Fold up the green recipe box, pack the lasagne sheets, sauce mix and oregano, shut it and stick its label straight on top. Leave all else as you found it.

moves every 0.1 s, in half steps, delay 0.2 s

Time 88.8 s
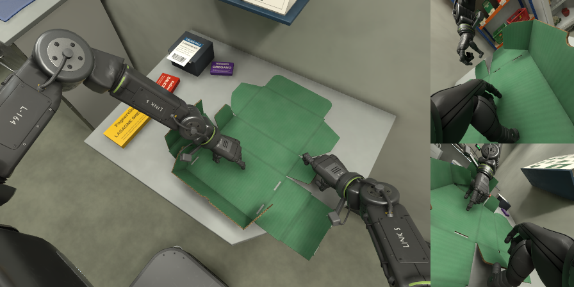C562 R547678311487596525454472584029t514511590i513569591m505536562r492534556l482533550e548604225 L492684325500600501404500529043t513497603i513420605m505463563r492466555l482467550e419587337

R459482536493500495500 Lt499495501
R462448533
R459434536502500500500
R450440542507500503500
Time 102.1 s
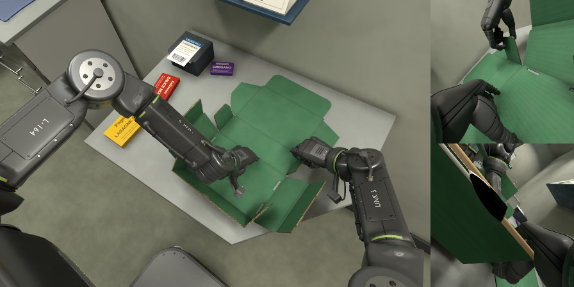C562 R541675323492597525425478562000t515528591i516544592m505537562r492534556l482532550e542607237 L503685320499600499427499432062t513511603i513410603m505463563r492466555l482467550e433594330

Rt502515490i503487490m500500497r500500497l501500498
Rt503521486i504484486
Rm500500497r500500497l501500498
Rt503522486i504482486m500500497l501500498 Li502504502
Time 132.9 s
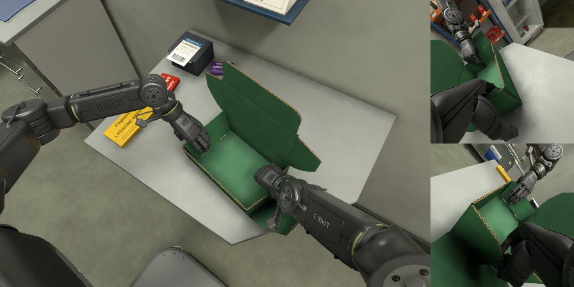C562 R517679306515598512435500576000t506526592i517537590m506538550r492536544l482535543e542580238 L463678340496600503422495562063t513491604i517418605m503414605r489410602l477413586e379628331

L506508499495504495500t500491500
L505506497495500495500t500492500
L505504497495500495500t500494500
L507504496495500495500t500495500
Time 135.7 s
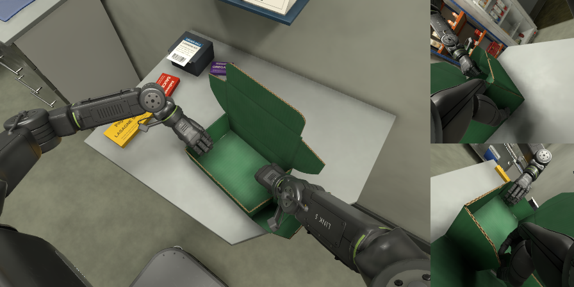C562 R517679306514598512436500577000t507526593i517538590m506538550r491536545l482535543e542581238 L468681339520598508431509571013t516461601i519436605m503434604r490428602l477428592e377632328

Lr500506500
Lr500506500
Lr500506499
Lr500503500
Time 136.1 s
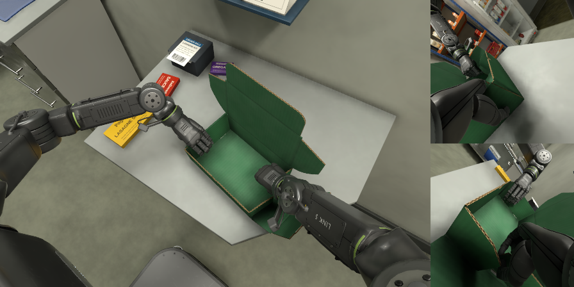C562 R517679306514598512436500577000t507526593i517538590m506538550r491536545l482535543e542581238 L467681339520598508431509572013t516460601i519436605m503434604r490435602l477427592e377632328

Rt510524484i503489489 L506520499t501478487i498514496m500499500r500501500
Rt509521487i502492492 L506522501t500483491i498511497m500498500r500499500l500499500
Rt509518489i502493494 L506524501t499486494i498509499m500497501
Rt508517490i501495495 L506526501t499489496i499508499m500497501r500501500
Rt508515491i501496496 L506530501t499490496i499507499l500499500
Rt507514492i501497497 L506532501t499492497i499506499m500498500e503506497
Rt507514493 L506534501502500500500t499492497m500498500
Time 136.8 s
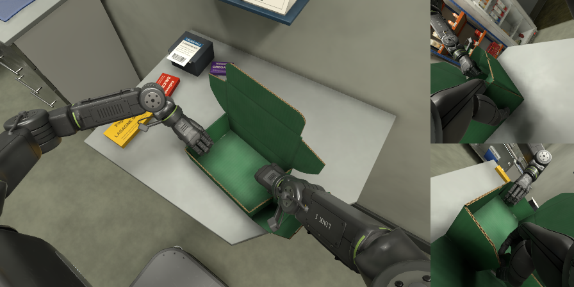C562 R517679306514598512435500576000t508525593i517538589m505538550r491536545l482535543e543582237 L468681339521598508431509572016t516461602i518435605m503431605r489434602l477426592e377633328

Ri500498498 L506536501t499493497i499505499
Rt506513494 L504538501
Li500504500m500499500r500499500
Lt499493498
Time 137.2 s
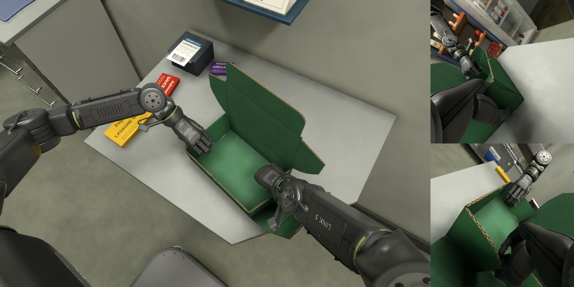C562 R517680306513598512435500576000t510525592i517537588m505538550r491536545l482535543e543582237 L468681338521597508431509572018t515463602i518435605m503429605r489435602l476425592e377632328

Ri500500501
Lr500501500
Rt505512494
Rm500500502 L501532506t500487495i499504499m500501500
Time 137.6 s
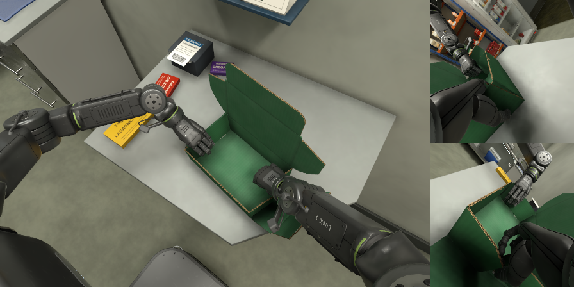C562 R517680305513598512435500576000t510525592i517537588m505538550r491536545l482535543e543582237 L468682338520598508430508571020t515465603i518436605m503428605r489434602l477425592e377632328

R498524498t504508496i499505501m500498503r500499502l500500501 L501526506t502476487i499511497m500505499l500501500
R496522499t504500498i498514503m500499506r500499505l501499505 L499518506t504466478i499517495m500508498
R496520499t503495498i497521502m500497510r501498509l501499504 L501510506m500507499
R498512498t503494499i497518502m500499513r501498508l501498506 L501504504t504466478i500515496m500506499r500506499
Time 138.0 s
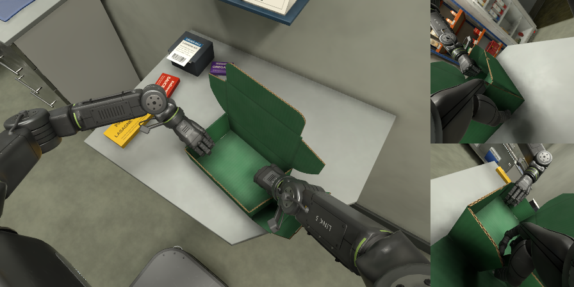C562 R517680305513598512435500576001t510525592i517539589m505538550r491536545l481535543e543582237 L468682338519598510430507571017t514465603i517439605m503431605r489435602l477427592e377632328

R505480493505498511500t503495499i498511500r500498509 L503502503i500514496
R510438488512496518500t502496499m500500503l500499502e542524411 Lt504468479i500515496m500503500l500498500
R514408479517494521500t501498499m500500501r500500502l500500501e550532381 Lt504469480i499516495m500503500r500504500l500499500
R517396476517492523500t500501498r500500502l500499501e544534374 Li499518494r500505499
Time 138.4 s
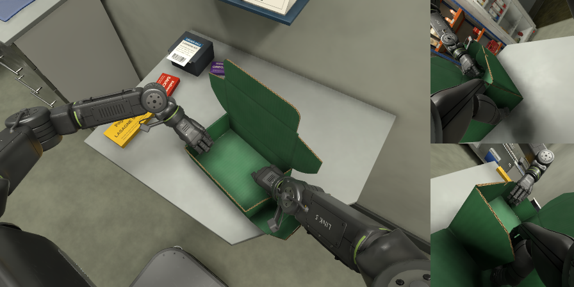C562 R516680305510599512434498575018t514518591i514559592m505537562r492534554l482533549e545584232 L468682340519598509430507571006t514459602i518443604m503438603r489439601l477429593e377632328

R521390475520492524500t499505497r500499502l500498500e534534382 Lt504472482i499521493m500504499l500501500
R522394479520494524500t497509496l500497500e524530394 Li500523492m500506499r501507499
R517418486519498520500t495512494r500498500 Lt505472480i500522494m501506499r501505499l500499500
R513448493t494515493r500497498l500494496 Lt506472480m501507499
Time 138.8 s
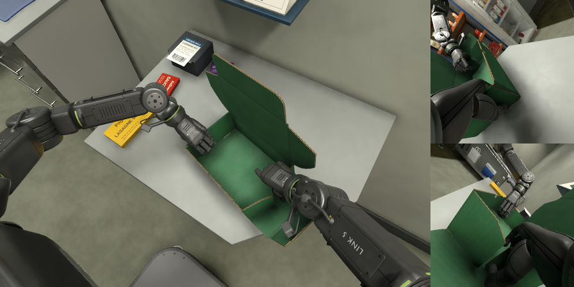C562 R518664302499598518430487571027t520509594i514560591m505536562r491536558l482538554e551586216 L470680338522597509431509572004t512454601i517438605m503436604r489435602l477428593e377632328

Rt493518491l500496498
Rt494519490m500499497r501492491 Lr501505499
Rt495519489r501491487l500498497
Rr502490487
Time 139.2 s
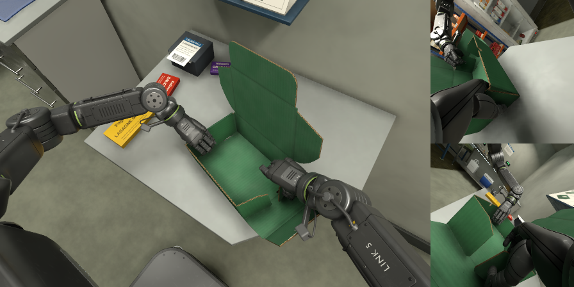C562 R519658301494598521429481568029t516509594i514560591m505539567r490541568l482532552e552587212 L470681339522597508431510572004t512453601i517437605m503435604r489434602l477427592e377632328

Rt501507498m500497498r501492489l500501499
Rt502505501i500503505m500497501r501492490
Rt502499507i500512512m499501517r501492497l501500505
Rt500486511i501522513m498522536r500505523l501500521 Lt506471479r500505500
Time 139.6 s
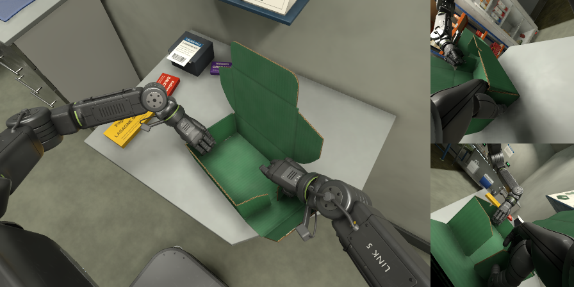C562 R519657301493597521429480568026t514511594i514560591m505539564r490542571l482532549e552587211 L469681339522597508431510572004t512453601i517437605m504435604r489434602l477427592e377632328

Rt499477509i503522508m499543538r498533540l497520539 Lt506469477i499520494m500505499
Rt499480503i502513501m500545523r498554532l493549533
Rt498489499i503507499m499531507r499542514l493551517
Rt498495499m500517500r500526500l497535499
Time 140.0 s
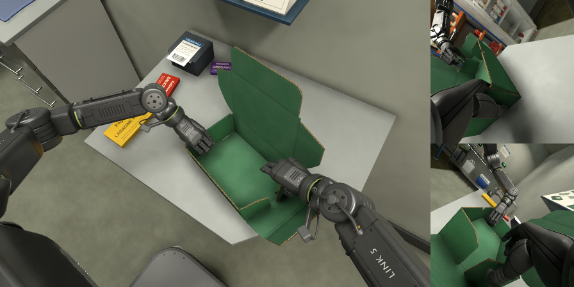C562 R520656301492597524432477569065t515497605i515585605m504565603r490552598l482539581e552588209 L469682339521597509431508572004t513455602i517439605m504437604r490436602l477427592e377632328

Rr500510498l500516494
Rl500507496
hold
Rl500501500 L496496491502494502500
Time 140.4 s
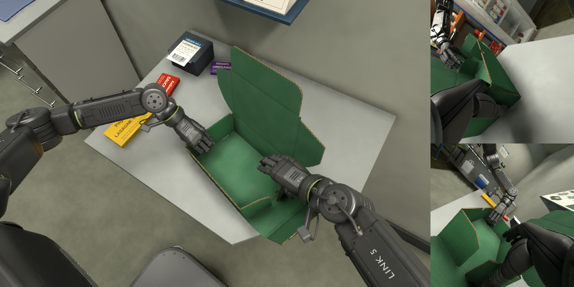C562 R520656301491596525432476569081t513490603i518589604m503589605r489589603l477585587e552589209 L469682339521597509431508572004t513455602i517439605m504437604r489436602l477427592e377632328

Rl500499501 L494494483508488507500
Rl500499501 L492494473513482512500
Rl500501500 L493494469515480513500t506468476r500504499
L493496469515478513500
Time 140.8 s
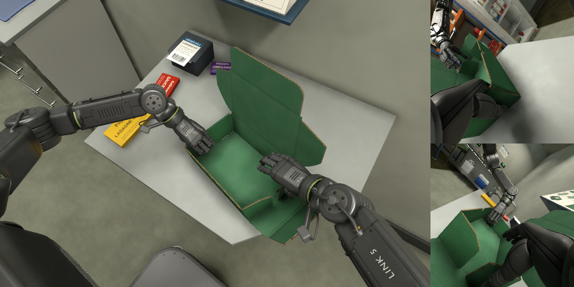C562 R520656301491596525432476569081t513490603i518589604m504590605r489590602l476587586e552589209 L468682338518598512428505569004t513455602i517439605m504437604r489436602l477427592e375631328

L494498471515478513500
L494500475510482510500
L493500479508484507500
hold
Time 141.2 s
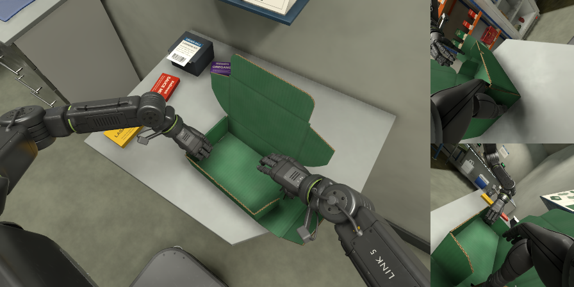C562 R520656301491596525432476569081t513490603i518589604m504590605r489590602l476587586e552589209 L467681333507597523420492559004t513455602i517439605m504437604r489437602l477427592e373631328

hold
hold
hold
hold
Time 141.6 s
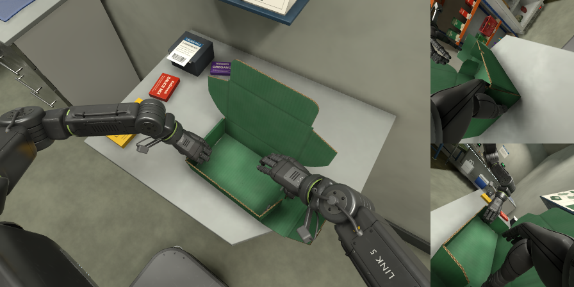C562 R520656301491596525432476569081t513490603i518589604m504590605r489590602l477587586e552589209 L466681331504597525417489555004t513455602i516439605m504437604r489436602l477427592e373631328

hold
L498498498
L495498497t505468475r500503500
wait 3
R527490463503498503500t500506501i500498501m500498500r500498500l500498501
R556480430506496507500t500512501i500492501m500492500r500492500l500493503
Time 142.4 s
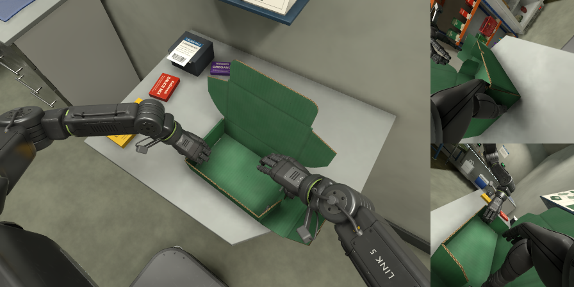C562 R520656301491596525432476569081t513490603i518589604m504590605r489590602l477587586e552589209 L466681331504597525417489555004t512455602i516439605m504437604r489436602l477427592e372631328

R583476400508494510500t500514501i500488501m500488500r500488500l500490505
R591478390510494510500t500506500i500487500m500488500r500488500l500495502
R595492391510494510500t500505500i500496500m500495500r500495500l500497501
R598506397510494508500i500496500m500495500r500496500
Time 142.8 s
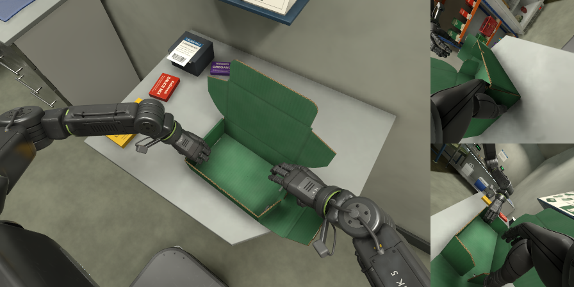C562 R529653290487595528431471567065t513502605i518579605m504580605r489580602l477578591e552593193 L465681331504597525417489555004t512455602i516439605m504437604r489436602l477427592e372631328

R599524402508494508500t500508500m500499500
R595542410508492508500t500501500i500498500m500498500
R571570431508492510500m500498500r500499500
R542596460508494510500 Li501519495m500504499
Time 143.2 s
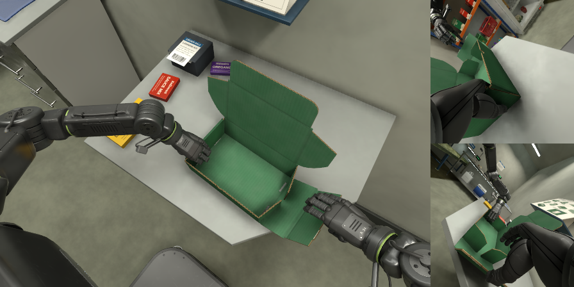C562 R545655274481593533431464563055t513507605i518574605m504575605r489575602l477576591e550597180 L466681331504597525417489555004t512455602i516439605m504437604r489436602l477427592e372631328

R502614498508494508500m500499500
R471612527508494507500e504556567
R452576541505496505500
R446532543 Lt506467474
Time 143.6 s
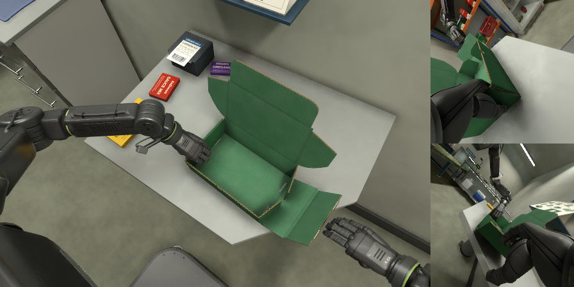C562 R551670268474590536431457558056t513505604i518574605m504574605r489574602l477576591e550605186 L466681331504597525417489555004t512455602i518439605m504437604r489436602l477427592e372631328

R449490538
R452464535
R456452534
R458450534
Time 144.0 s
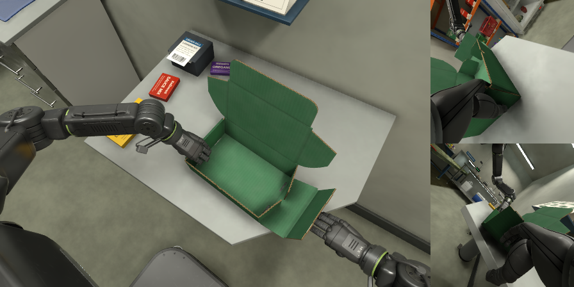C562 R543676275472588537431454556056t513505604i518574605m504573605r489574602l477576591e551606191 L466681331504597525417489555004t513455602i518439605m504437604r489436602l477427592e372630328

R456456534
R453462537500500498500
R449470540
R448474542
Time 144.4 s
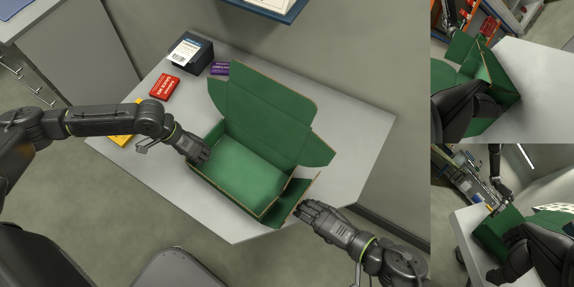C562 R536669281473589537431455557056t513505604i518574605m504573605r489574602l477576591e551603191 L466681331504597525417489555004t513455602i518439605m504437604r489436602l477427592e372630328

R446480543500500498500
R446482543
R444490543498500498500
R446496543497500497500
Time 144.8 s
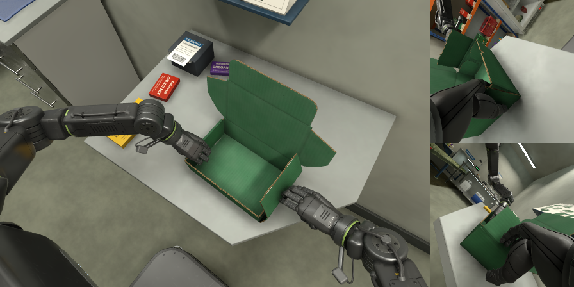C562 R528665288474589537430456557055t513505604i518572605m504573605r489574602l477576591e552602196 L466681331504597525417489555004t513455602i518439605m504437604r489436602l477427592e372630328

R444510543494502491500i500505500
R449522540489502488500t500503500i500498500m500497500r500497500l500496500
R465526528482498492500t500505500i500496500m500495500r500495500l500494500
R483524514477494499500m500495500r500495500l500494500
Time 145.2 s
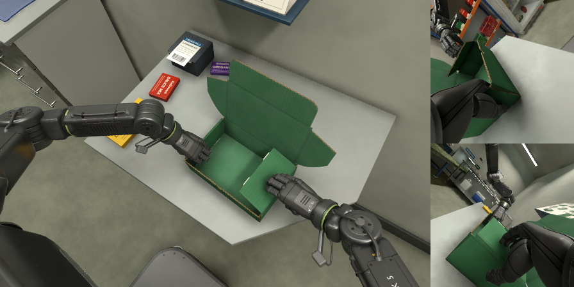C562 R519664295476591535429459558055t513505604i517572605m504573605r489574602l477576591e552601204 L465681331504597525417489555004t513455602i518439605m504437604r489436602l477427592e372630328

R497522503482494500500t500505500i500495500m500495500r500495500l500494500
R502520498489496496500t500499500i500495500m500495500r500495500l500494500
R501520496494498493500t500507500i500497500m500498500r500494500l500496500
R501520494498500490500t500508500
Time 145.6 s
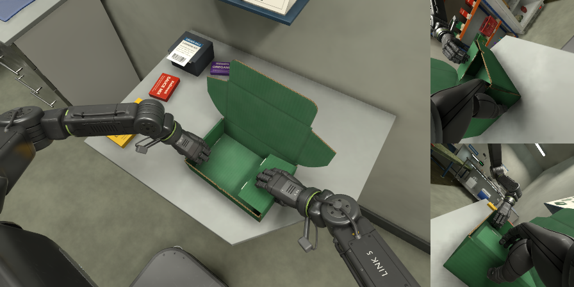C562 R516669298477594524427467560046t513510604i517567605m504568605r489568602l477568591e552599211 L465681331504597525417489555004t513455602i518439605m504437604r489436602l477427592e372630328

R499520494498502490500t500509499i500496499m500498499r500495500l500498500 Lt505467473
R499520494499500488500i500494499m500497499r500496500l500497500
R499520494499500488500i500494499r500496500l500497500
R501520494499498486500t501505500i500495500m500498500r500497500l500497500
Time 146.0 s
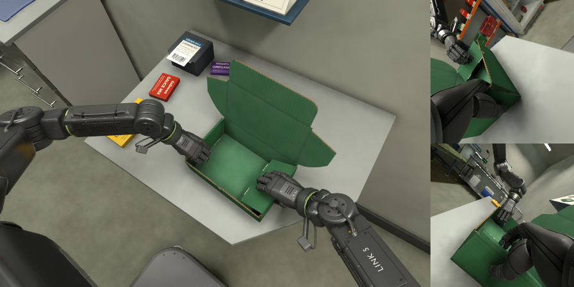C562 R517672297482596522426472561038t512515604i517564605m504566605r489562602l477564591e551599212 L465681331504597525417489555004t513455602i518439605m504437604r489436602l477427592e372630328

R501520494499498486500t501505500m500498500
R501520494499498486500t501505500i500497500m500498500r500498500l500498500
R501518496499498486500t501506499i500495499m500497500r500498500l500497500
R501518496501498487500t501507499i500494499m500496500r500497500
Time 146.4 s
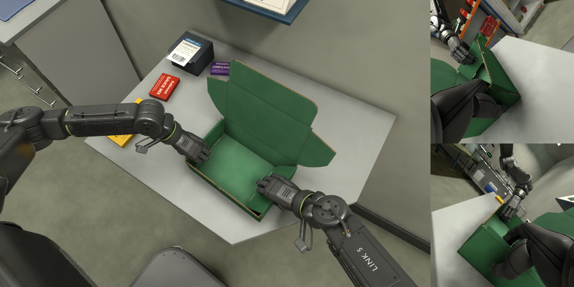C562 R517675296489597522423478560031t513518604i517560605m504563605r489559602l477561591e551597214 L465681331504597525417489555004t513455602i518439605m504437604r489436602l477427592e372630328

R501518496501498487500t500508499i500493499l500498500
R503520493501500487500t500508499i500492500m500497500l500498500
R503520493499500486500t501509498i500491499m500497500r500497499
R503520493499500486500t501510497i500490498m500496499r500497499l500498500
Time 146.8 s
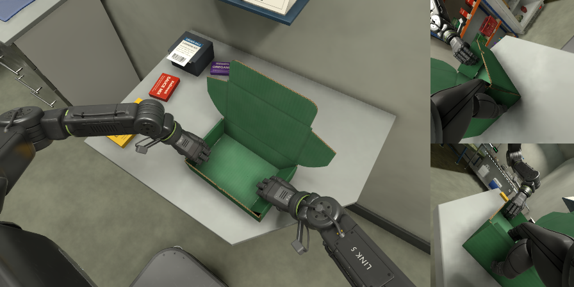C562 R517677296496597522421483559025t513522604i517558604m504559605r489557602l477558591e551596215 L465681331504597525417489555004t513455602i518439605m504437604r489436602l477427592e372630328

R503518493499498488500t501511497i500489497m500495499r500496499l500497500
R503518493500498490500t501510497
R503518495500498492500t502510498i500490498 Ll501500500
R503516495t502511498m500497500r501498500l500499500
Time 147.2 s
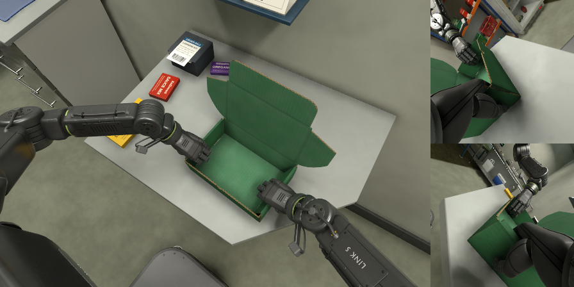C562 R518680295503597522420489559016t512527602i517554604m504555604r489554601l477555591e551593217 L465681331504597525417489555004t513455602i518439605m504437604r489436602l477427592e373630328

R503514495t502511497i500490497r501497500l500499500 Lt505466472
R503514495t502512496i500489497m500496499l500498500
R503516495t502513496i500488497m500495499r500497499l500497500
R503516495t503513496i500489497r500496499
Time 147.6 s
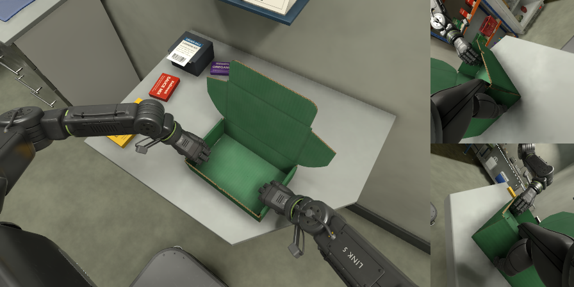C562 R519681295506597522419491559010t512530602i517552604m504553604r490552601l476553591e551593218 L465681331504597525417489555004t513455602i518439605m504437604r489436602l478427592e373630328

R503516495t503514495i500490497m500497499r500499500
Rt503518493m500497499l500498500
Rt503519492i500490496r500499500
Rt504520491i499488496m500496499
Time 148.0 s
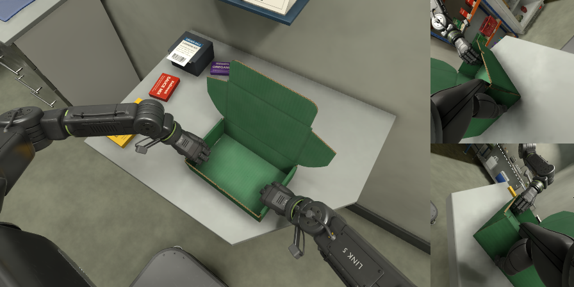C562 R519682294506597522420492559005t512532602i517549604m504549603r490549601l476551591e551593218 L465681331504597525417489555004t512455602i518439605m504437604r489436602l478427592e373631328

Rt504521491
Rt504521490i499487495
R502516498t504522489m500495498r500498499l501498500 Lt504471479i499515496m500503499r500503500
R502518498t503518492i501489496m500496499r500498500l501499500 L500502500t502476484i499512497m500501500r500502500
R502522498t503514494i501491497m500498499r500499500 L500504500t501480487i499510498m500499500
R502524498t503511496i501493498l501499500 L500506500t501483490i500509498r500502500
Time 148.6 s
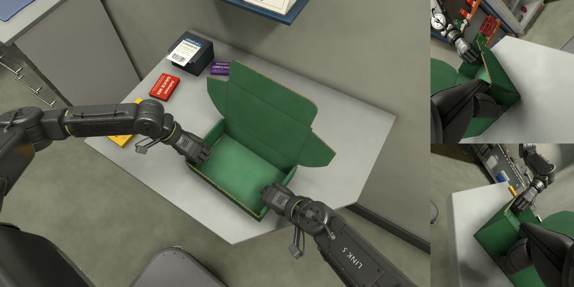C562 R519682294507597522420492559004t512533602i517549604m503549604r490549601l476549592e551593218 L465681331504597525417489555005t512455602i518439605m504436604r489436602l478427592e373631328

R502526498t502510497i500494498m500499500 L502508500t501485492i500508499r500501500l500499500
R501528496t502508497i500495498l500499500 Lt501487493i500507499m500499500
R501528496t502507498 L500510500t501488494i500506499
R503530495i499496499m501500500 L500512500t501489494
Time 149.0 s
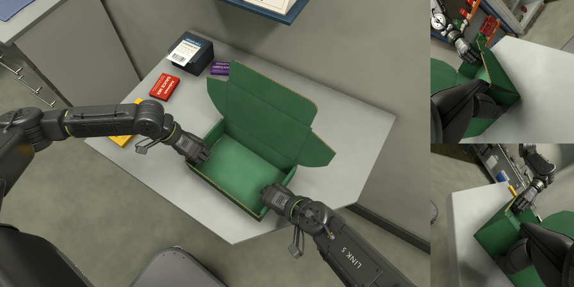C562 R519682295507597521420493559005t512531602i518549604m503549604r490549601l477549592e550593219 L465682331504597525417489555006t512455602i517438605m504435605r489436602l477426592e373631328

Rt502507498 Lt501490495i500505499
Rt502507498i500497499 L500512500
hold
Ri500497499 Li500505500
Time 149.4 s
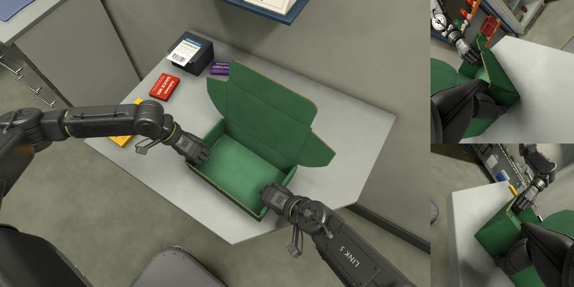C562 R519683295507598521420493560006t512530602i517548604m504549604r490549601l477549592e550593220 L465682331504597525417490554007t512456602i517438605m504434605r489436602l477426592e373631328

Lt502491496
hold
hold
R505528495 L500514500
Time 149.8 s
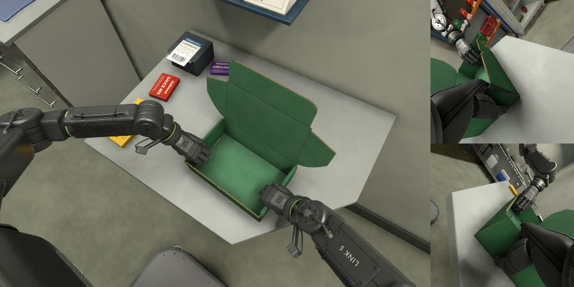C562 R519683295507598520420493560006t512530602i517548604m504550604r490549601l477549592e550593220 L465682331504597525417490554007t512456602i517438605m504434605r489436602l477426592e373631328

Rt502506499 L500516500
R505530495 L500520500l500501500
Ri500497499 L500522502
R505532495t502508498i500496499l500499500 L500524502t502494498i500506499r500502499l500499500
Rm499499500 L500524502
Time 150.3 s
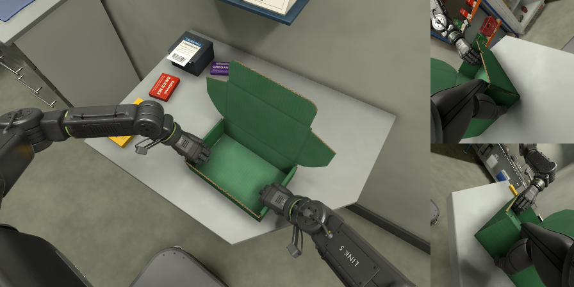C562 R519683295507598520420493560006t512530603i517548604m504549604r490549601l477549592e550594220 L465682331504597525417490554007t511456602i517438605m504434605r489436602l477427592e373631328

L500524502
R505532495 Lt503492497i500506499
Rl501499500 Lt503490497i500508499m500502500
Ll500499500
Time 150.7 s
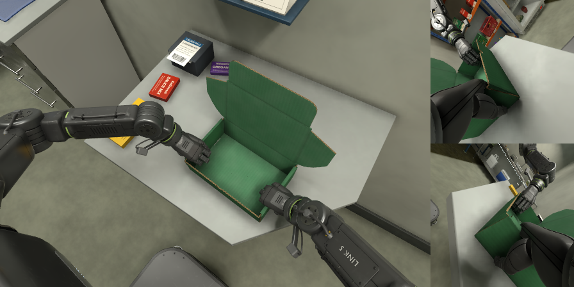C562 R519683294507598520420493560006t512530603i517548604m503549604r490549601l476548592e550594220 L465683331504597525417490554008t511457603i517440605m504434605r489437602l477426592e373631328

hold
hold
R505532495 L498524502
R503534497 L500526502
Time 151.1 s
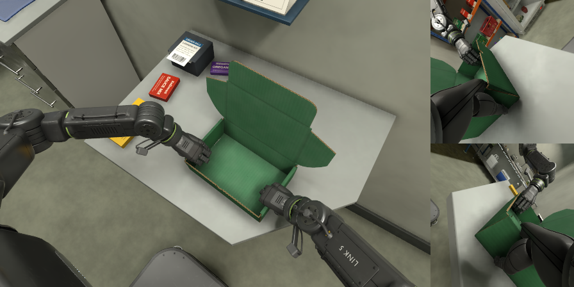C562 R519683294507598520420493560006t512530603i517548604m503549604r490549601l477548592e550594220 L465683331504597525417490554006t511457604i517440605m504436605r489437602l477425592e373631328

L500528502
L500530502
R503536497 L501530504
L501532504
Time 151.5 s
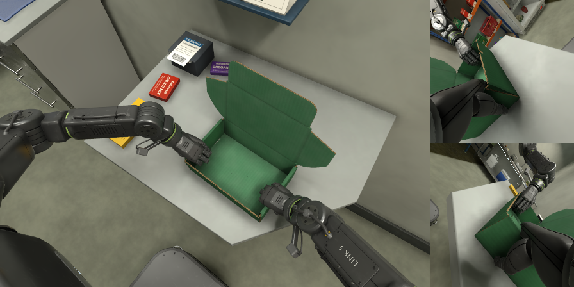C562 R519683295507598520420493560006t512530603i517548604m503549604r490549601l477548592e550594220 L466683330504597525417490554007t511458604i517441605m504436605r489437602l477425592e373632327

L501534504
L501536504
R503536497
hold
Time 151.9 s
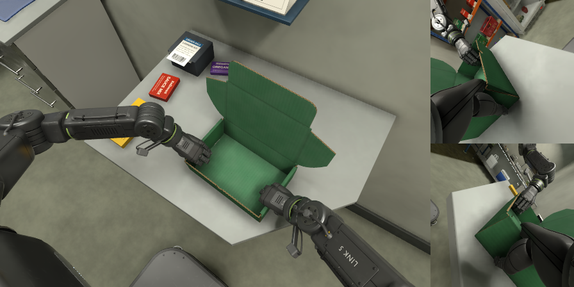C562 R519683294507598520420493560006t512530603i517548604m503549604r490549601l477548592e550594220 L466683330505597524417491554007t511459604i517442605m504436605r489437601l477425592e374632327

hold
hold
hold
hold
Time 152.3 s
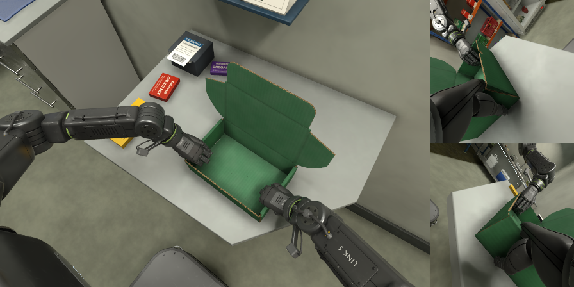C562 R519683294507598520420493560006t512530603i517548604m503549604r490549601l477548592e550594220 L466683330505597524417491555007t511459604i517442605m504436605r489437601l477425592e374632327

hold
R503526497t502506498i500498499 L498526502t502491497i501504499
R502518498t501502500i500499500 L500516502t501497499i500501500
R500508498t500499500i500501500m500501500r500501500l500501500 L500506500t500501500i500499500m500499500r500499500
R498494498505498503500t500499500i500501500m500502500r500502500l500502500 L502498498t500501500m500498500r500498500l500499499
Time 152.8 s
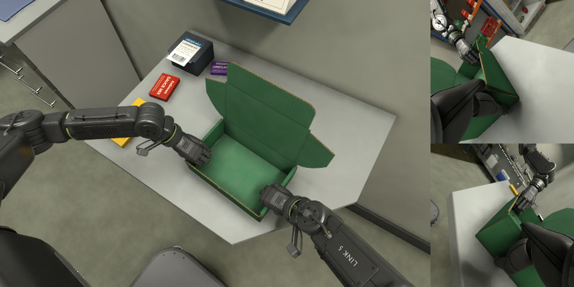C562 R519683294507598520420493560007t512530603i517548604m503549604r490549601l477548592e550594220 L466683330505597524417490555008t511459604i517442605m504436605r489437601l477425592e373632327

R497456495506500509500t500498500i500502500m500503500r500503500l500503500 L502494498500502498500t500502500i500498500m500497500r500497500l500498499
R496414493509504514500t500498500i500503500m500503500r500503500l500503500 L503492497495504495500t500502500i500497500m500497500r500497500l500497499
R495396489515510521500t500495500i500506500m500507500r500507500l500507500 L503490495492506492500t500507500i500494500m500494500r500494500l500494498
R495404489519516522500t501490501i500511501m500511501r500510501l500514500 L502484491490508492500t501520499i500489500m500489500r500489501l500491496
